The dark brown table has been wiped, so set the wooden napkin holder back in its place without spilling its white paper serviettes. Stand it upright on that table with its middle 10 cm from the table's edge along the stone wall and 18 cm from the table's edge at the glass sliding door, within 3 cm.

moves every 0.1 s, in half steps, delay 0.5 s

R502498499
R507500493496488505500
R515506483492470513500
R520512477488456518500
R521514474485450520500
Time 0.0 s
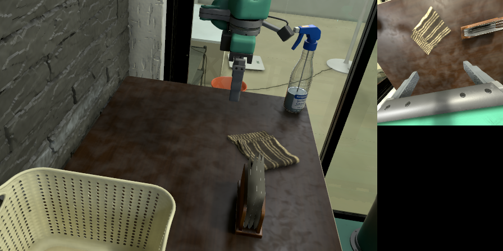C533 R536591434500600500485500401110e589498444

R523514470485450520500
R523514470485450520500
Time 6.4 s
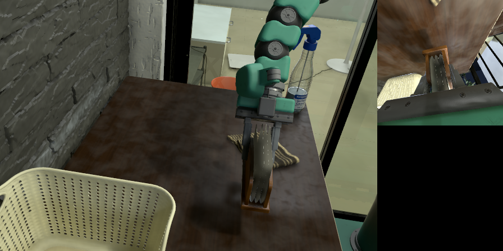C533 R545611393491579440599500485041e589520459

R452498569498538501500
R445498583500546500500
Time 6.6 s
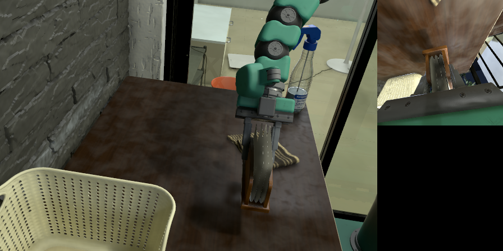C533 R545611393491579439599500485041e589520459

R438496590500550500500
R437494593501550502500
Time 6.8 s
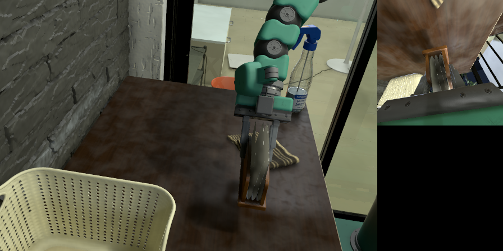C533 R544611395489579440598500482041e589520460

R437496596501550502500
R437496596501552502500
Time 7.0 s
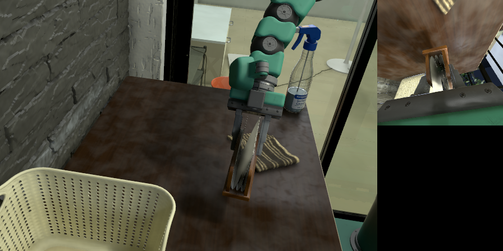C533 R539611402482579441596500471041e590520464

R437496596501552502500
R440496596503550501500
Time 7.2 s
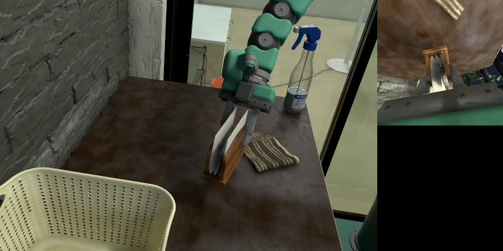C533 R533611411472579445589499454041e590520469

R441498598502550499500
R440498596501552502500
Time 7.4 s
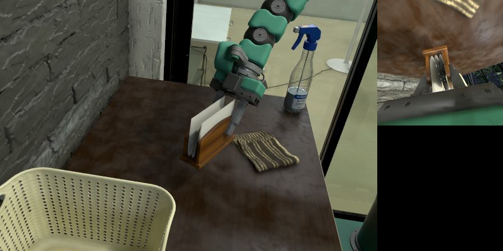C533 R525611422462579451578499438041e591519473

R440496596501552502500
R444494591501550502500
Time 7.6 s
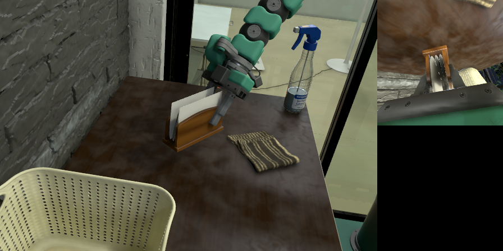C533 R520611430455579457568499427041e590518475

R447496586501546502500
R452504583501542502500e468522474
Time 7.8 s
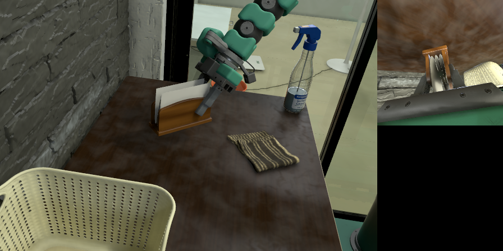C533 R512611443447579470549499413041e589517475

R452508583501540502500
R458514567501530502500
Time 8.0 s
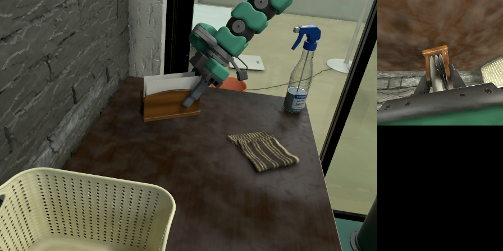C533 R505611454442579481531499405041e586516474

R469526550501520502500
R481530530
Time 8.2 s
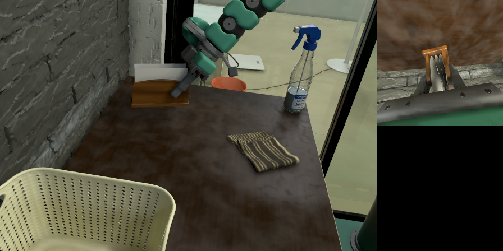C533 R498611464439579492513499401041e583516471

R489524512
R498530504
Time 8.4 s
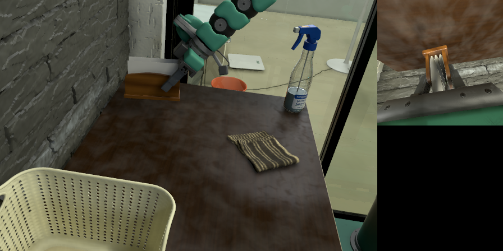C533 R493612473439579501497500400041e579519468

R503532501
R503530501
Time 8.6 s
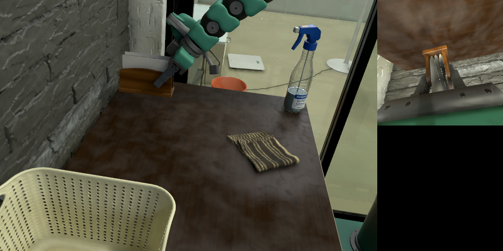C533 R489614480439579508487500401041e576523467

R502528499
R502524499e487512502
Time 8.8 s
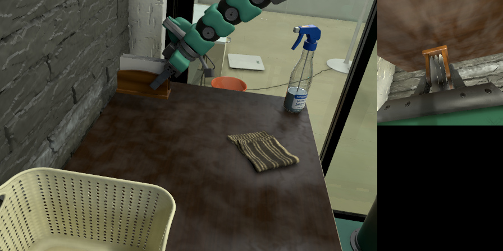C533 R487617483439579509485500401041e575528469

R502518499e488510503
R501510497500502500500
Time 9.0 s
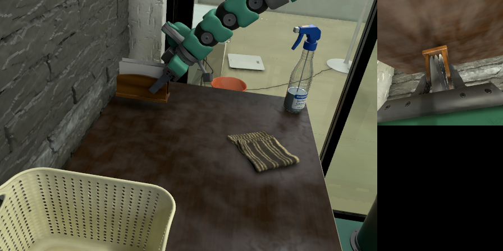C533 R487621483439579509485500401041e574531470

hold
hold
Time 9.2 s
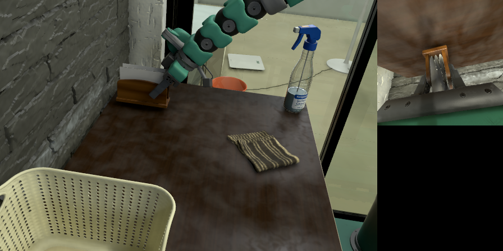C533 R487625483439579509485500401041e573534470

R502502499
hold
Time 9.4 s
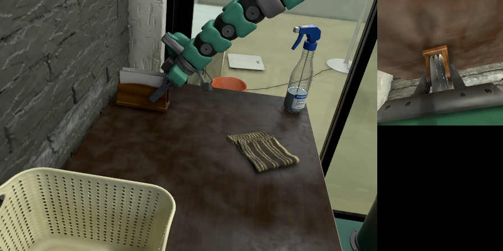C533 R487628483439579509485500401041e571535471

hold
R502496499
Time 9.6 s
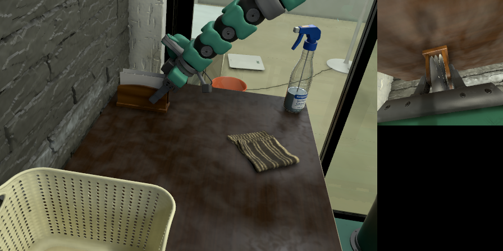C533 R487628483439579510485500401041e571536471

hold
hold
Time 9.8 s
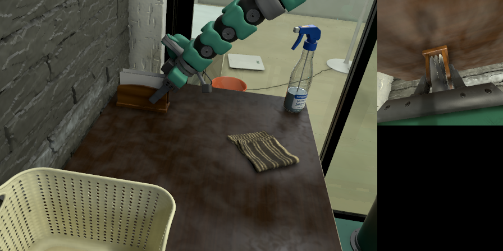C533 R487628483439579510484500401041e571536471

R500496500
hold
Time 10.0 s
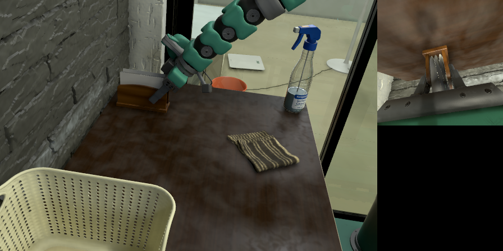C533 R487628483439579510484500401041e571536471

hold
hold
